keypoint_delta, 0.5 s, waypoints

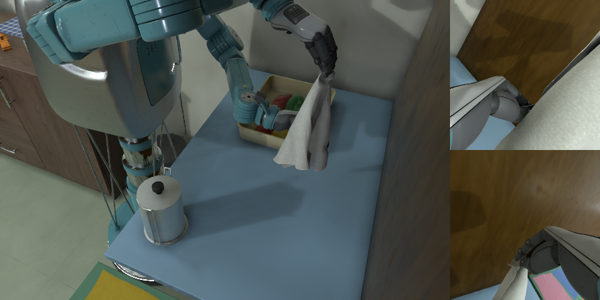R 200 360 606, 48 86 -16, 32 -35 -88, 0, tips 12 47 122, 26 47 123, 3 55 126. L 235 579 613, 43 17 -89, -90 2 -43, 0, tips 16 -40 125, 22 -50 125, 8 -50 127. Base. Camera 1582, 0 70 72, 100 0 0

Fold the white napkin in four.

R500500500t506519490i494490495m501489494 L500500500496500498504500502t503468485i497521489m497512493 B500500500
